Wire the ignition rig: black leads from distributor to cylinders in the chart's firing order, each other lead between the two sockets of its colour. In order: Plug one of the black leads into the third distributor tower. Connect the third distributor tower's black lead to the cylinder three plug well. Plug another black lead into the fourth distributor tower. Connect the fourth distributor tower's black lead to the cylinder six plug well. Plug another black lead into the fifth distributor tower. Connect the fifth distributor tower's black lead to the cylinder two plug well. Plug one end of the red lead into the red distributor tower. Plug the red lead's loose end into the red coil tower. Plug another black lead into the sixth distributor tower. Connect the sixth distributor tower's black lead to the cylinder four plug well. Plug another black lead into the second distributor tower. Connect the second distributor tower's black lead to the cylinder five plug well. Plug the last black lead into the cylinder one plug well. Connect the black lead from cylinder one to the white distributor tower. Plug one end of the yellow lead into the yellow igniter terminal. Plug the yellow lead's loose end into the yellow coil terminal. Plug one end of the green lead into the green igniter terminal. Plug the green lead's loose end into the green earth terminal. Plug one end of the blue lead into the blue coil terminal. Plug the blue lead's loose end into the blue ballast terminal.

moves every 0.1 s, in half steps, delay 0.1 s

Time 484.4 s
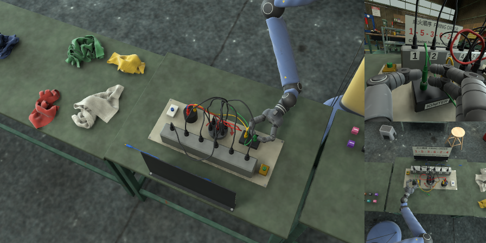C562 R556917446431511429428495569013t500482658i515518660m485517660e588852597

R501492497
R498490496i500499500
R498488494t500502500i500500499m500499500
R498488494t500504499i500498499m500497499
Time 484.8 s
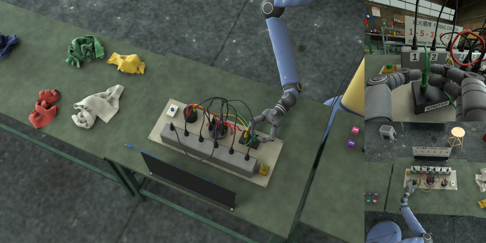C562 R555916445431511429428495569013t500482658i515518660m485517660e587852596

R498490496t500501500i500499500m500499500
Rt500503498i500496499m500497498
Rt500506497i500494498m500494497
Rt500511494i500491496m500491495
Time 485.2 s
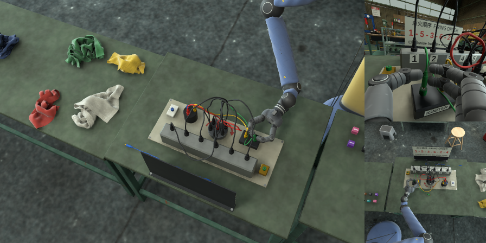C562 R555915444431511429428495569007t500485657i515515659m485515659e587851596

Rt500515491i500488494m500486493
Rt500516491i500488494m500485493
Rt500515491
Ri500489494m500484492
